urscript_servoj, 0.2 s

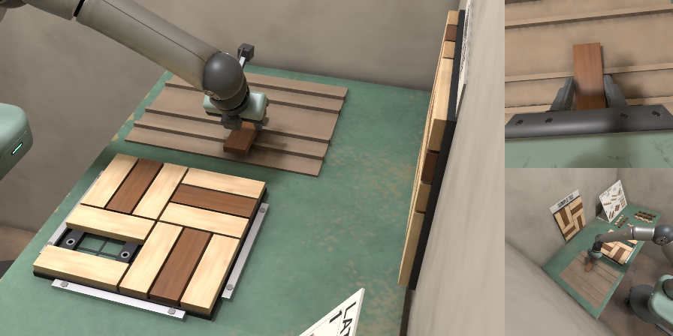R joints 1 43 12 81 -146 -56 -101, 640 203 41, 0 58 -81, 100 0 0, 45. Torso joints 405. Camera 954 -769 765, -23 74 -64, 96 29 -1
servoj([0.0111, 0.7476, 0.2069, 1.4210, -2.5562, -0.9750, -1.7660])
rq_move(151)
set_torso([0.405])

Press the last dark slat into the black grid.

servoj([0.0104, 0.7426, 0.2058, 1.4192, -2.5568, -0.9806, -1.7620])
rq_move(174)
